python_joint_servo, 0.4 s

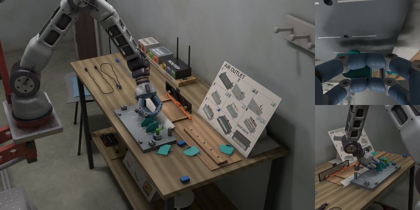R joints 14 34 118 -69 47 47, 756 -287 51, -8 -69 -72, 100 -7 -4, 0, tips 18 -7 130, 18 6 130, -18 7 130, -18 -8 130. Torso joints 323. Base. Camera 175 -1574 980, 37 77 -52, 90 -44 -1
arm.servo_j([0.242, 0.589, 2.064, -1.207, 0.823, 0.826])
arm.gripper.move(0.000)
arm.move_thumb(0.018, -0.007, 0.130)
arm.move_index(0.018, 0.006, 0.130)
arm.move_middle(-0.018, 0.007, 0.130)
arm.move_ring(-0.018, -0.008, 0.130)
torso.move(0.323)
base.move(0.000, 0.000, 0.000)

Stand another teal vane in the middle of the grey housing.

arm.servo_j([0.242, 0.589, 2.064, -1.209, 0.822, 0.828])
arm.gripper.move(0.016)
arm.move_thumb(0.018, -0.016, 0.131)
arm.move_index(0.018, 0.015, 0.130)
arm.move_middle(-0.018, 0.016, 0.130)
arm.move_ring(-0.018, -0.015, 0.130)
